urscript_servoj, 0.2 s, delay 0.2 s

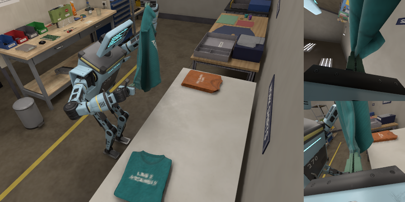R joints 113 67 -76 110 -23 58 -68, 438 -160 1138, -11 96 -26, 99 12 1, 2. L joints 147 26 -31 68 108 -79 1, 428 126 1595, 32 -94 -8, 95 33 0, 2. Torso joints 405. Base. Camera 1131 -1196 2013, -36 68 -64, 90 44 -3
servoj([1.9743, 1.1644, -1.3216, 1.9253, -0.3974, 1.0209, -1.1801]) # right
rq_move(250) # right
servoj([2.5701, 0.4577, -0.5445, 1.1835, 1.8792, -1.3723, 0.0196]) # left
rq_move(249) # left
set_torso([0.405])
set_base([0.000, 0.000, 0.0000])

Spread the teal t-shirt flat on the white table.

servoj([2.0996, 1.2842, -1.2938, 1.9725, -0.4935, 1.1170, -0.9771]) # right
rq_move(255) # right
servoj([2.5354, 0.5731, -0.5052, 1.2273, 1.9676, -1.5821, -0.0110]) # left
rq_move(255) # left
